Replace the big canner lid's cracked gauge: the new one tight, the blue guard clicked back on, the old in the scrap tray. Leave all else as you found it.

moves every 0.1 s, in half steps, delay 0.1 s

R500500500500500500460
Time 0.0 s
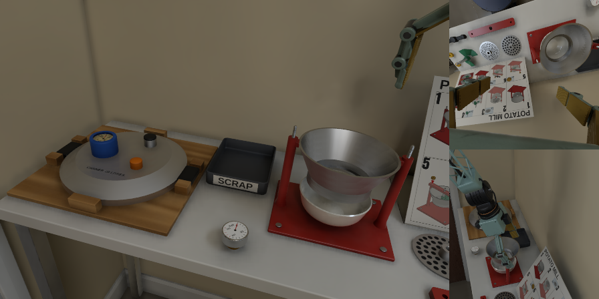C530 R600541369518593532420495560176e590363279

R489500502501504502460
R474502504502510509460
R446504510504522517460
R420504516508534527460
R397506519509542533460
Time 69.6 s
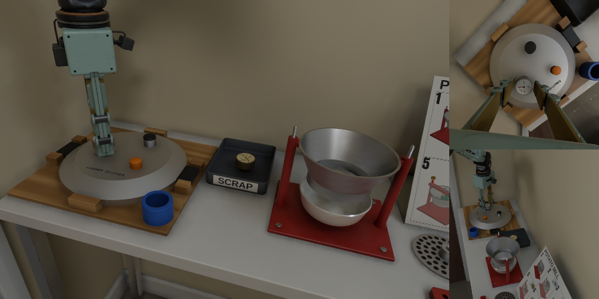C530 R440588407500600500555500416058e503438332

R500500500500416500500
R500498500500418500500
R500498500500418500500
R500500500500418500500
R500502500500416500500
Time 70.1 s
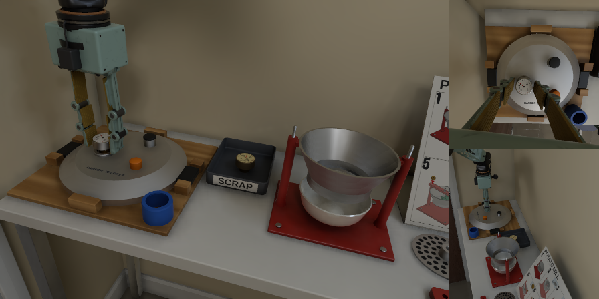C530 R440588407500600500597500477058e504438332

R500500500500418500500
R500500500500418500500
R500500500500416500500
R500500500500416498500
R500500500500418498500
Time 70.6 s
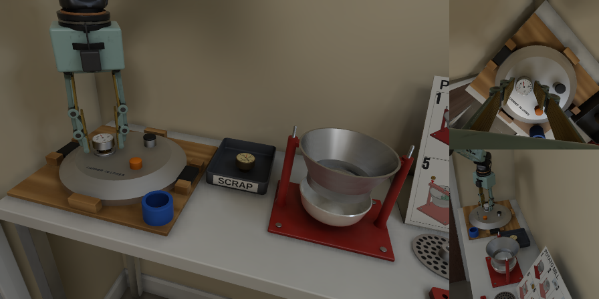C530 R440588407500600500587500550058e504438332

R498500500500418500500
R500500500500416500500
R500500500500416500500
R500500500500418500500
R500500500500418500500
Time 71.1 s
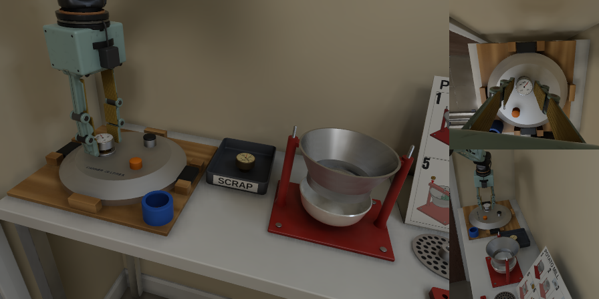C530 R440588407500600500529500596058e503438332

R500500500500418500500
R500500500500418500500
R500500500500416500500
R500500500500416500500
R500500500500418500500
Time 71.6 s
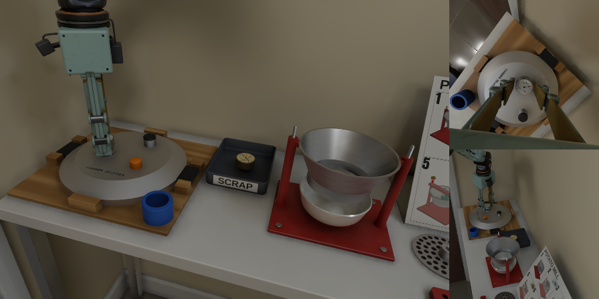C530 R440588407500600500455500589058e503438332

R500500500500418500500
R500500500500416500500
R500500500500416500500
R500500500500418500500
R500500500500418500500
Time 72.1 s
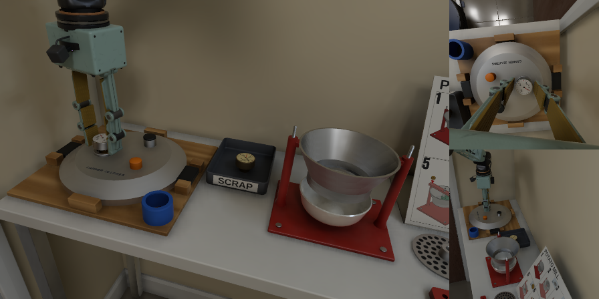C530 R440588407500600500406500535058e503438332

R500500500500418500500
R500500500500416500500
R500498500500416500500
R500500500500418500460
R500502500500442500460
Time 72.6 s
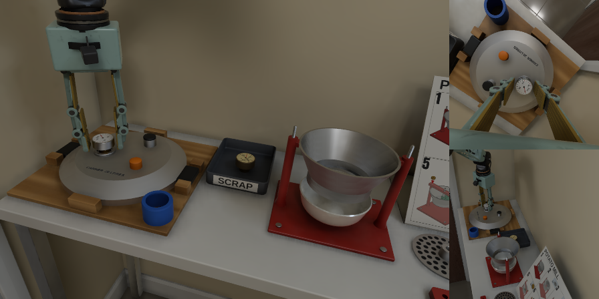C530 R440588407500600500408500461058e503438332

R500500500500474500460
R500498502500494500460
R500498502500500500490
R500498502500502502490
R500498500500504500490
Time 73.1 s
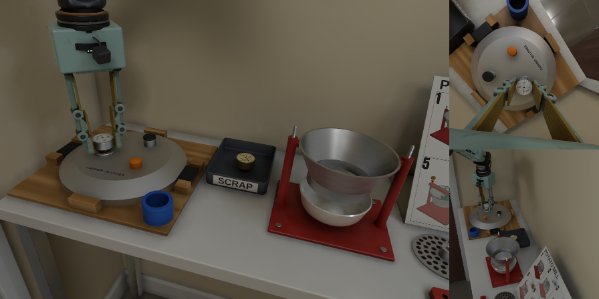C530 R440588407500600500413500450045e503438332

R500498500500526500500
R500498500500556500500
R500498500500578500500
R500498500500584500500
R500498500500584500500
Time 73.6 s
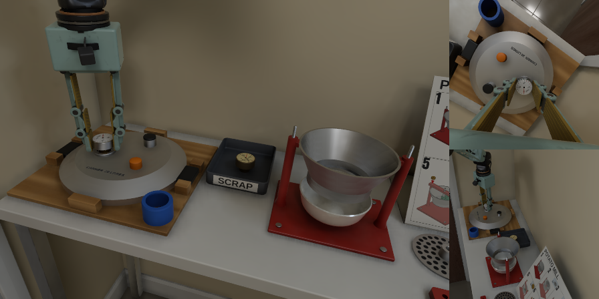C530 R440588407500600500400500498045e503438332

R500498500500582500500
R500498500500582500500
R500498500500582500500
R500498500500584500500
R500498500500584500500
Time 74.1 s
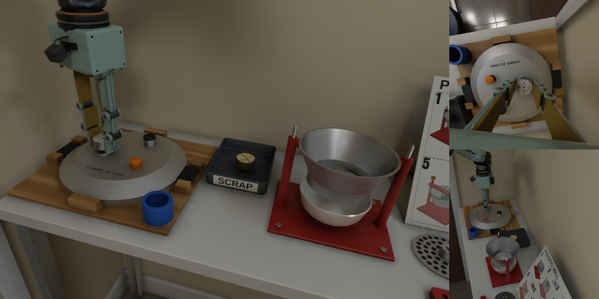C530 R440588407500600500425500567045e503438332

R500500500500582500500
R500500500500582500500
R500500500500584500500
R500500500500584500500
R500500500500582500500
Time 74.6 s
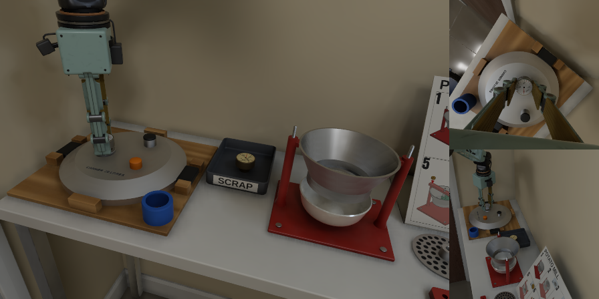C530 R440588407500600500491500600045e503438332

R500500500500582500500
R500500500500584500500
R500500500500584500500
R500500500500582500500
R500500500500582500500
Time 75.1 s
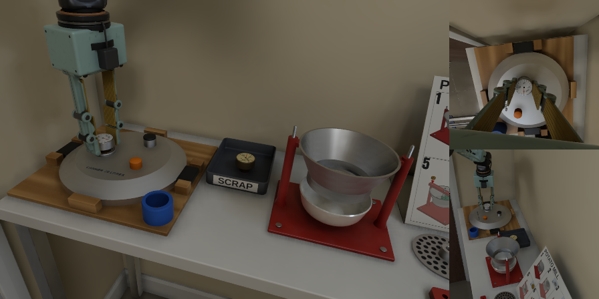C530 R440588407500600500562500579045e503438332

R500500500500584500500
R500500500500584500500
R500500498500582500500
R500500498500582500500
R500500498500584500500
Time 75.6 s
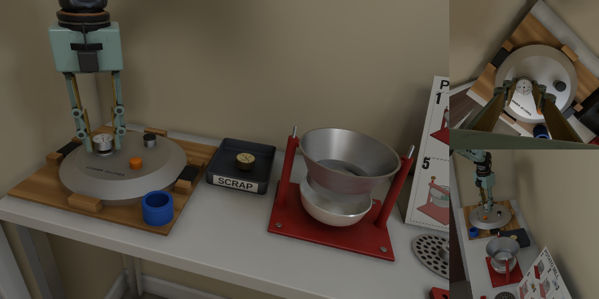C530 R440588407500600500599500516045e504438332

R500500500500584500500
R500500500500584500500
R500500500500582500500
R500500500500582500500
R500500500500584500500
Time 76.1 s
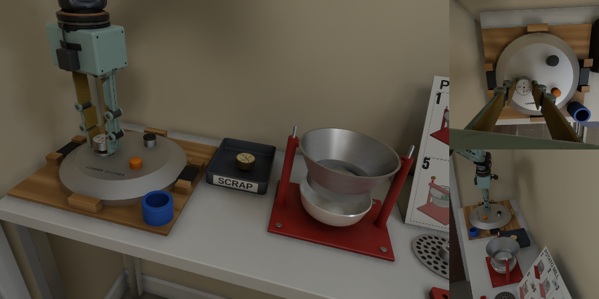C530 R440588407500600500583500444045e503438332

R498500500500584500500
R498500500500582500500
R500500500500582500500
R500500500500584502500
R500500500500584502500
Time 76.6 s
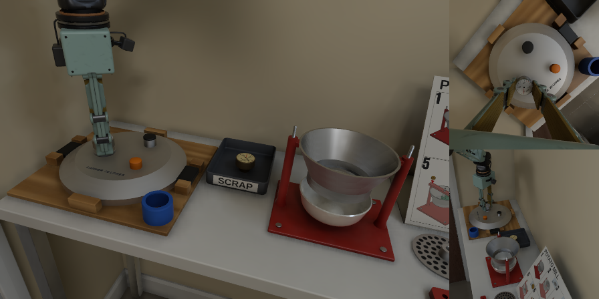C530 R440588407500600500521500402045e503438332

R498500500500584500500
R498500500500582500500
R498500500500582500500
R500500500500582502500
R500500500500566502500
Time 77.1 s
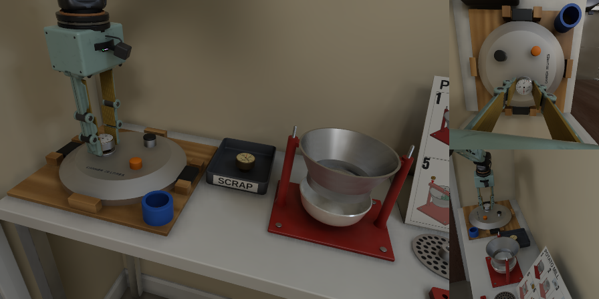C530 R440588407500600500449500414045e503438332

R500500500500534500500
hold
hold
R500500500500500500513
hold
